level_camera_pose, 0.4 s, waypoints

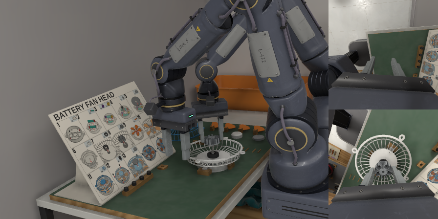R 103 472 1290, 0 100 -1, -100 0 -7, 50. L -10 406 1019, 0 100 0, -75 0 67, 47. Base. Camera 590, -3 27 96, 99 11 0
R526618572500600499400500493050 L498601505500600500425500567047 B500500500

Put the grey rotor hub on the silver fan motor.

R526618573500600499400500493040
